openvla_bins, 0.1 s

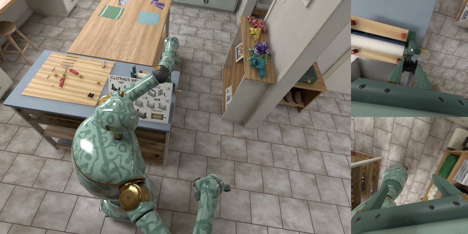R 117 370 904, -8 54 84, 37 80 -48, 110. L -41 -339 1384, -8 54 84, 99 15 0, 31. Base. Camera 1219, 9 -54 -84

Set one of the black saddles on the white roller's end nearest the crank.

128 128 128 128 128 128 255 128 129 130 128 128 129 1 128 128 128
